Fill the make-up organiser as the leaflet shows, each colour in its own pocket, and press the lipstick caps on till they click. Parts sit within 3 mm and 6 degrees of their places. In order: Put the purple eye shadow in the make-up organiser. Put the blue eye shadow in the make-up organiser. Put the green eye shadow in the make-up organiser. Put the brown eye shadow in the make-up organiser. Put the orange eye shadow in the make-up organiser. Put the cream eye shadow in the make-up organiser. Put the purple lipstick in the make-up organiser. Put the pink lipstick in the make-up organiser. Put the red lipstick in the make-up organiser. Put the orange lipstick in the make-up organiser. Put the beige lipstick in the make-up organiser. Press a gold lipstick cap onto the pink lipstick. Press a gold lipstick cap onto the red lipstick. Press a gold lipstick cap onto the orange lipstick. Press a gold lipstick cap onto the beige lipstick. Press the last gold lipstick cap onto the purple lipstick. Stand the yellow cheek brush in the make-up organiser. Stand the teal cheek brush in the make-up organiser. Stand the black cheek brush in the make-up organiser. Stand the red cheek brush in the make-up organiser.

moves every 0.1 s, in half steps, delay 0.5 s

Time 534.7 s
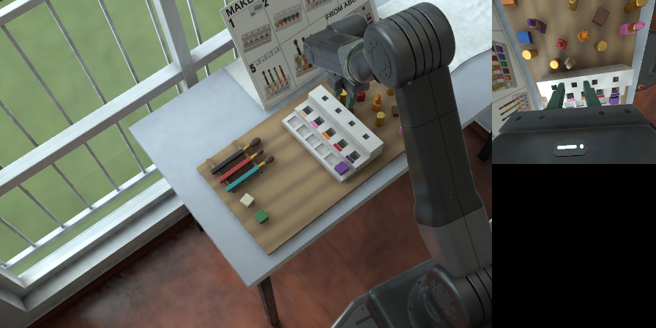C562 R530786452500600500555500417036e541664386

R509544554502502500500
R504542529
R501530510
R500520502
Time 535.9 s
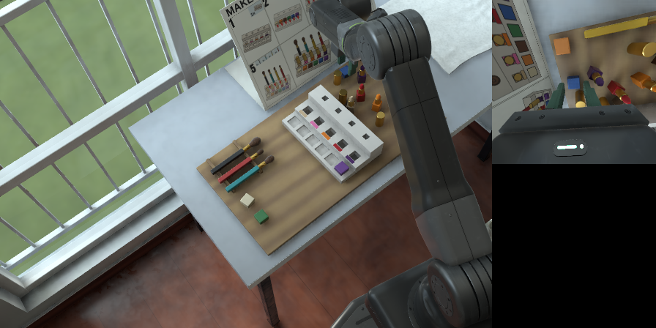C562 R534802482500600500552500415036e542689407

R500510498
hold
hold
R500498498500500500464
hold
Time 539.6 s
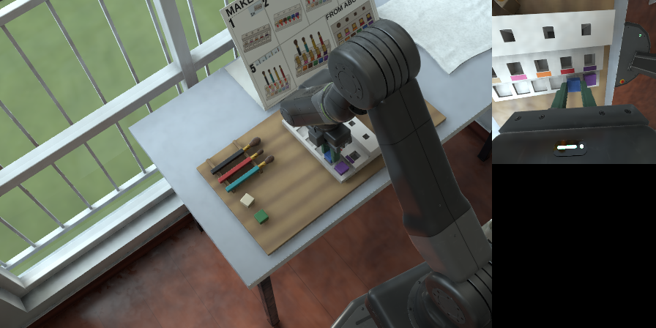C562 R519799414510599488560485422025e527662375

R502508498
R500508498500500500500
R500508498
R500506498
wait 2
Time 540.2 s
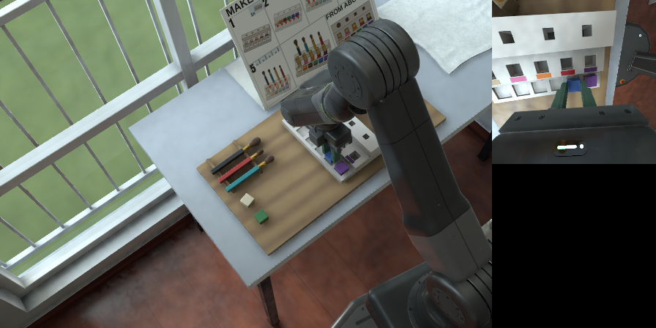C562 R520800415510599487560484421025e527663377

hold
R502500500500500500510
R502500500500500500506
hold
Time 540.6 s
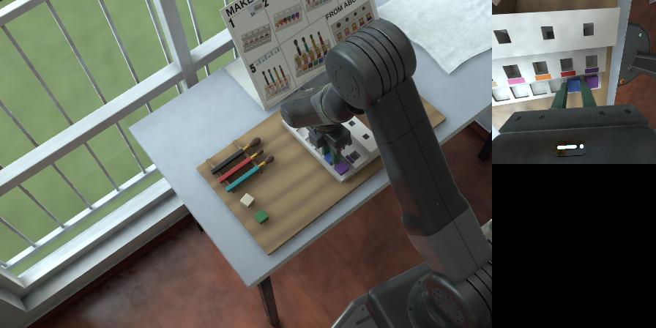C562 R520802415510599487560484422025e526664377

hold
hold
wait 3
R491484493
R478470485502500502505
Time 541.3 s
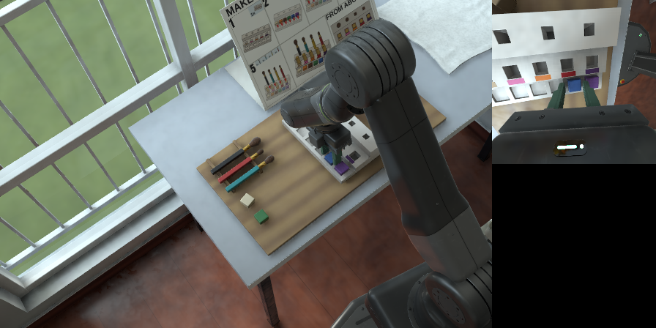C562 R520802415510599487560484422031e527664378

R453470463505500505500
R429478442505500505500
R414486425507500505500
R410492421507500505500
R410498421507500507500
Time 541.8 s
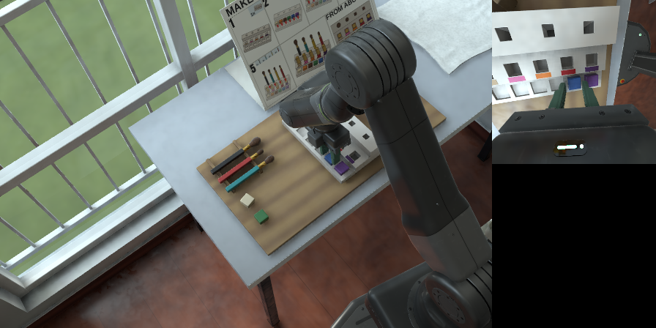C562 R517799413509599488560485421031e526662375

R410500423507500507500
R414504423507500507500
R421508428507500507500
R437512443505500507500
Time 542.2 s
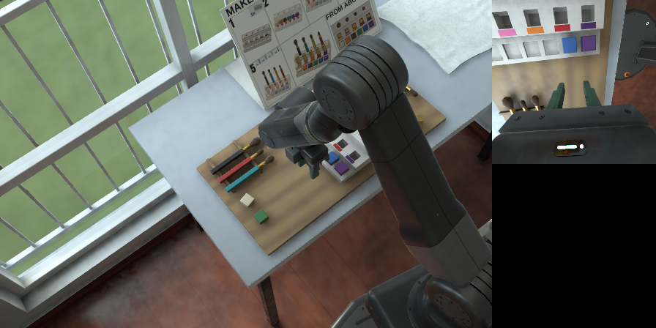C562 R500796399506600493560491421036e519658362

R457516460
R478518481
R495518495500500502500
R502510500
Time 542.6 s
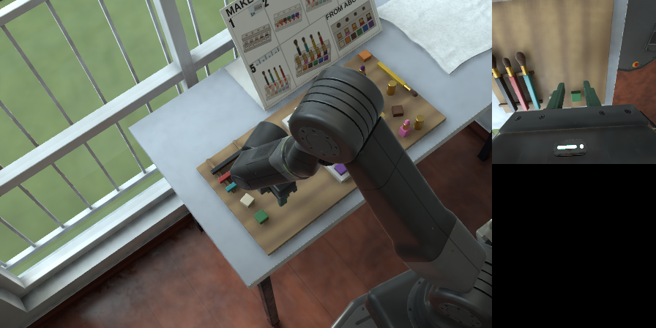C562 R482797383502600499561498421036e510658349

R504504501
hold
R502500498
hold
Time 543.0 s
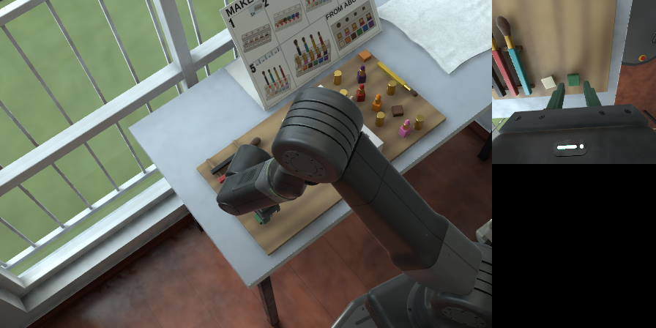C562 R475801378500600500561500421036e505660346

hold
hold
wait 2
R504498501
hold
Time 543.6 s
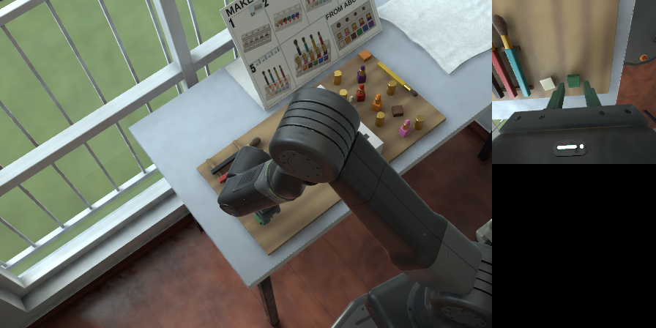C562 R475802378500600500561500421036e505661347

hold
hold
R504510503
R505522505
R504520503500500498500
R502510500
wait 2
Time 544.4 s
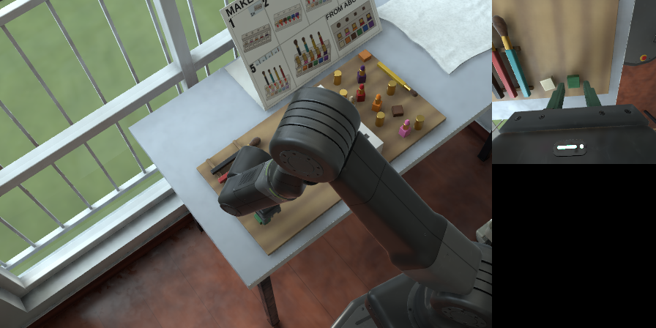C562 R476802378500600500561500421036e505661347

R502498498502500502464
hold
R502498498500500500500
R502498500
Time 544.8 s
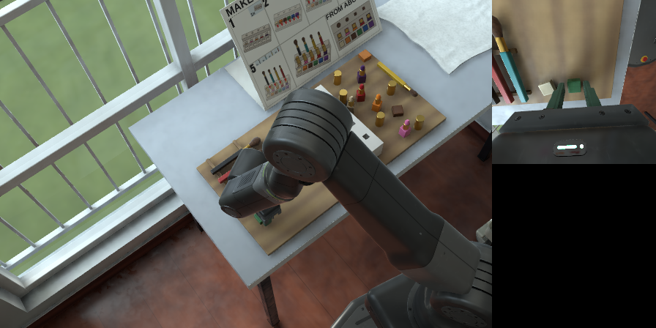C562 R476806379501600500561500421036e503664348

hold
hold
hold
hold
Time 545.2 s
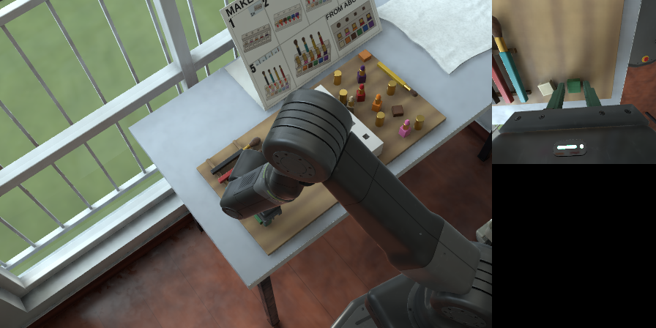C562 R476805379500600501561501421036e503663348

R507482505
R516464514498500500500
R541460542496500497500
R561468567495500495500
R575476583493500495500
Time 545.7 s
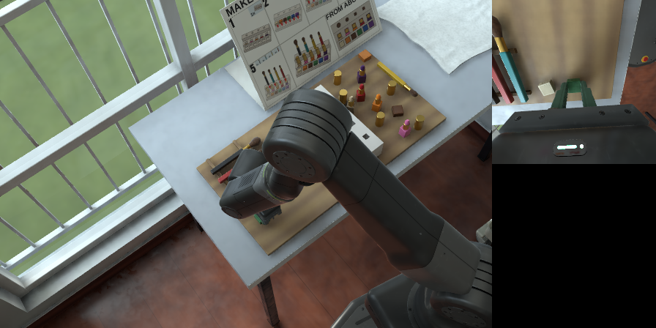C562 R476805379500600500561500421025e503663348

R580482590493500495500
R582488590493500493500
R582492590493500493500
R579496586493500493500
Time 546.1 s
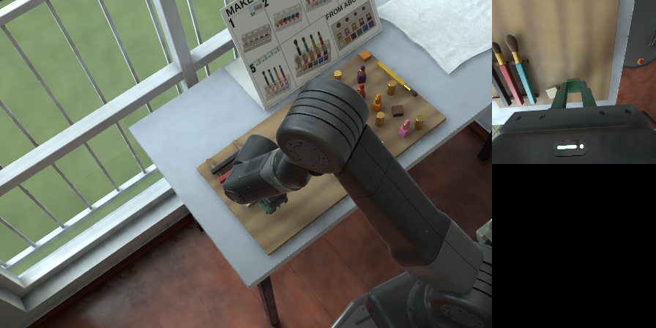C562 R484798387502600498561497421025e511659353

R573500581495500495500
R560502565497498495500
R544506547497498495500
R523512523
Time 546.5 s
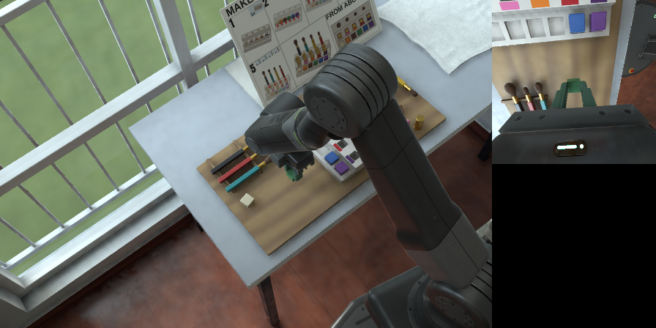C562 R501796406506599492560490421025e520660366

R507516505
R500512498
hold
hold
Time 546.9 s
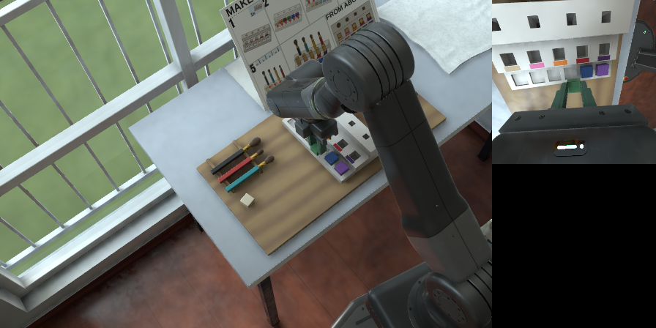C562 R514796421509599487561485422025e526663377

hold
R500500498
hold
R498500498
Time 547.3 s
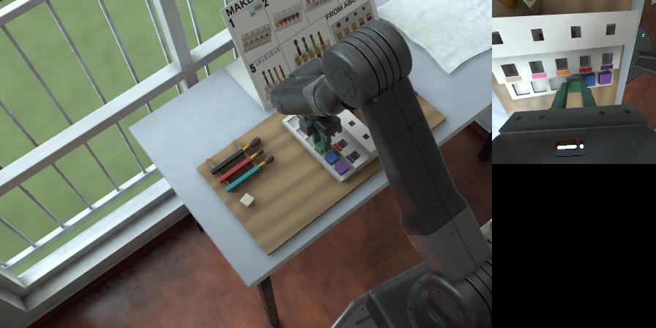C562 R514799422510599487561484422025e526665379

hold
R500500498
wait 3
R504502501
R506504503502502500500
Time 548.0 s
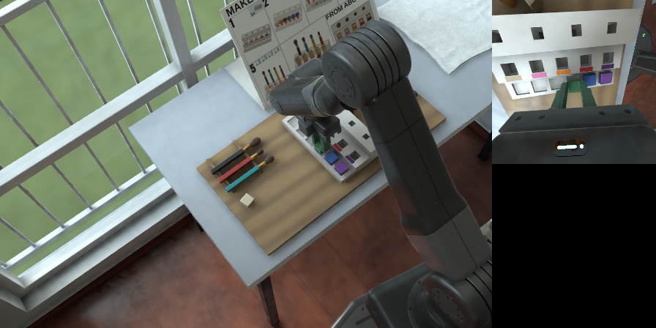C562 R514799421510599487561484422025e525665379

R504506501
R502506498
R500508498
R502508500
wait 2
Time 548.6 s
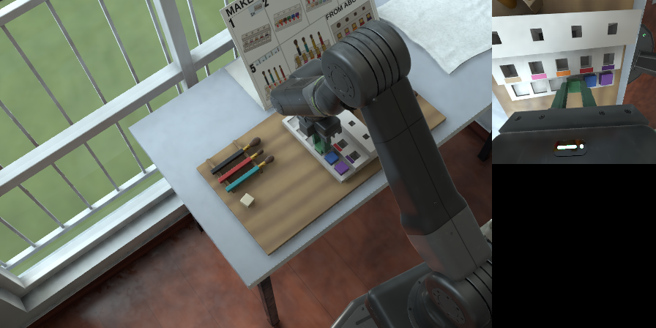C562 R515800422509599488560485421025e525666379

hold
R500498498500500500510
R500498498500500500506
hold
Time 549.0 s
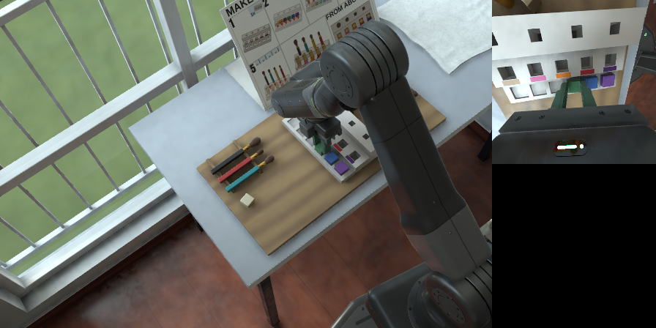C562 R515802422509599488560485421025e525667380

hold
hold
hold
hold
hold
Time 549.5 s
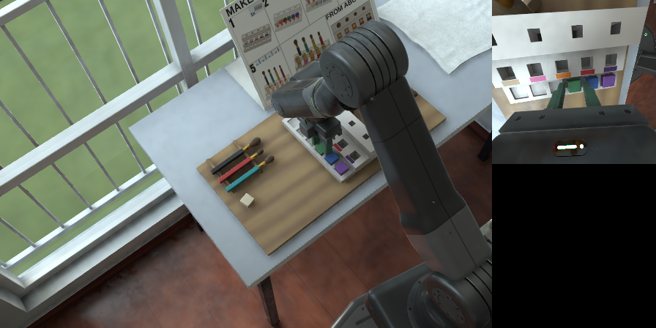C562 R515802422509599488560485421035e525667380

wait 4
R502498500
hold
hold
hold
R502480502
R509460509502504500505
R535448523504512501500
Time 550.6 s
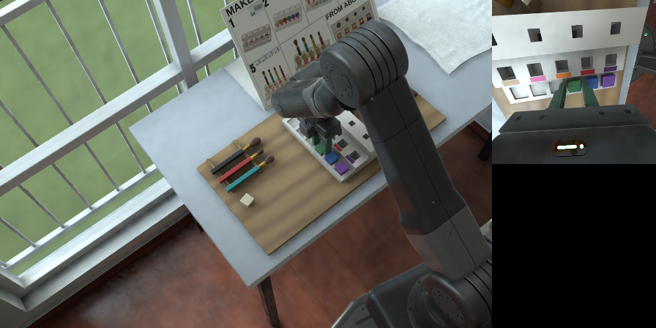C562 R515802422509599488560485421031e525667380

R563446537506522503500
R586456548508528503500
R600470552508532503500
R604482553508534503500
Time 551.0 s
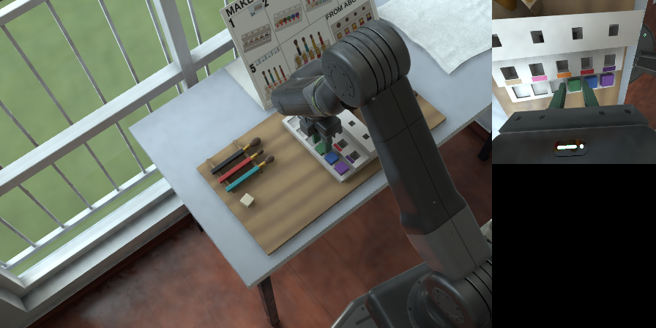C562 R515798423509599488559485421031e527664378

R606490551508534503500
R606498551510534501500
R604506551510534501500
R593524543508530501500
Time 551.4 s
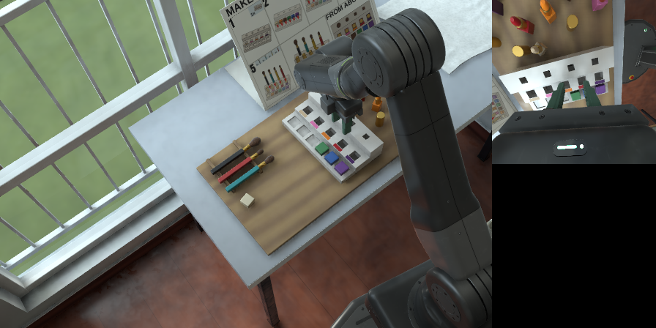C562 R532789433505600492543490410036e540659379

R576540535506524501500
R542548520504514501500
R514550504
R500538498
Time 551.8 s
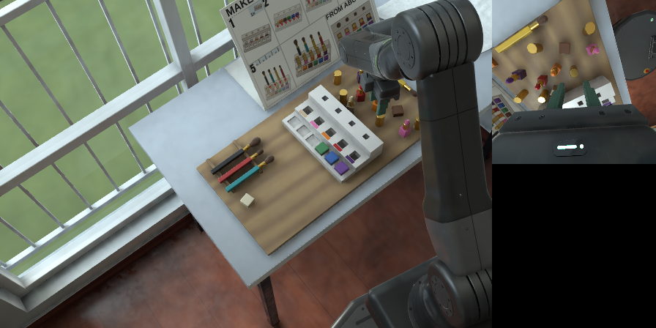C562 R554788444501600497519497402036e553659385

R498524498
R498512498
hold
R500500498
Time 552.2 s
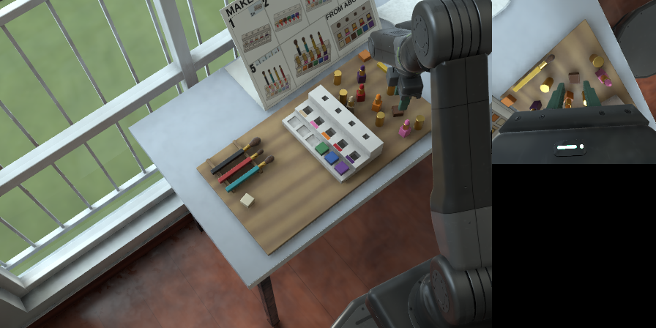C562 R565798449500600499507499400036e558666393

hold
hold
hold
R498510498
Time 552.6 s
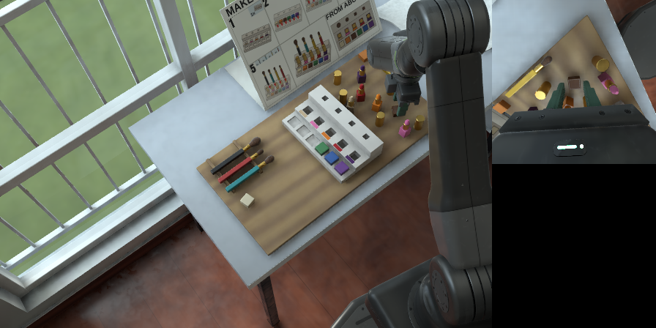C562 R565802449500600500508500400036e557668395

R497520495502498500500
R498518498
R500508498
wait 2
R498498498500500500464
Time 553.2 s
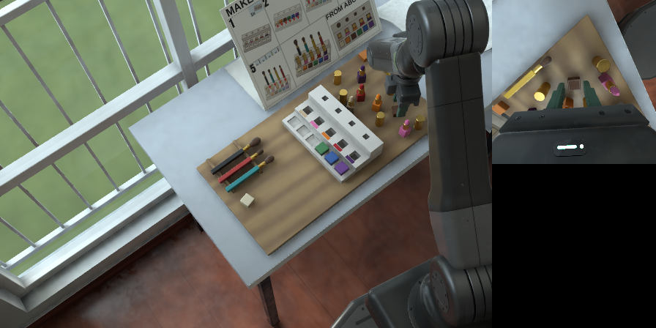C562 R565804449500600500508500400036e557669396

hold
hold
hold
hold
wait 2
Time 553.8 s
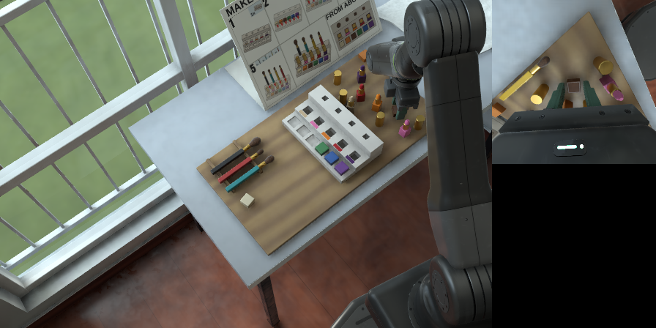C562 R564806449500600500509500400036e557670397

hold
R500480498
R498460498
R485436492500496500500
R466422485498490500500
R439424477494482497500
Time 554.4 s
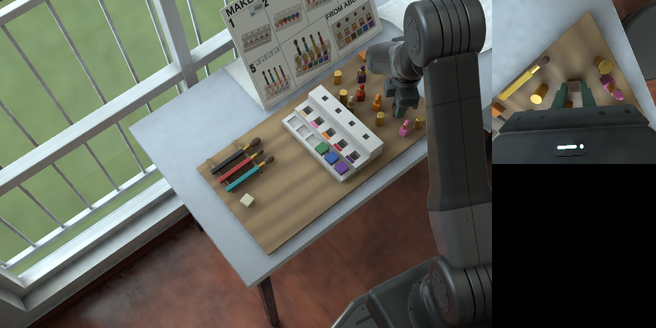C562 R564806449500600500509500400025e557670397

R417440470492476497500
R404460464492472497500
R398474461492470499500
R396486461490470499500
